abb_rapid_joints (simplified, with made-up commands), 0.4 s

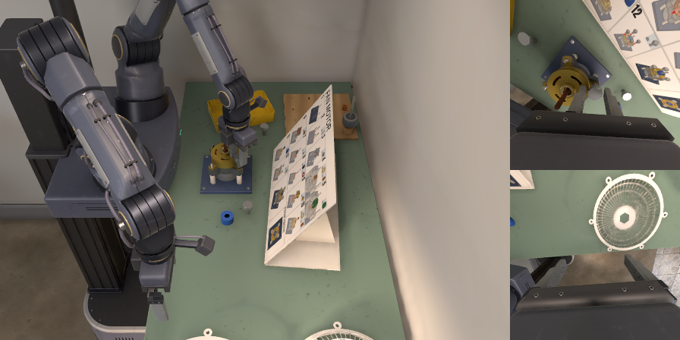R joints 21 1 -37 101 -11 62 -53, 231 -542 256, 0 0 -100, 0 -100 0, 110. L joints -53 50 -15 107 -6 38 85, 352 -58 116, 0 0 -100, 63 -78 0, 33. Torso joints 581. Base. Camera 402 -1026 1086, 0 69 -73, 100 0 0
T_ROB_R: MoveAbsJ [20.7,1.1,-36.8,100.8,-11.4,61.7,-53.5], v10, fine, tool0;
T_ROB_R: g_MoveTo 110.0;
T_ROB_L: MoveAbsJ [-52.6,50.0,-15.1,106.6,-5.6,37.8,85.0], v10, fine, tool0;
T_ROB_L: g_MoveTo 33.4;
Set_torso [580.6];
Set_base [0.0,0.0,0.0];

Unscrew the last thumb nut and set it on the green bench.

T_ROB_L: MoveAbsJ [-42.2,49.0,-1.6,106.4,-21.8,39.9,42.8], v150, fine, tool0;
Set_base [0.0,-0.1,0.0];
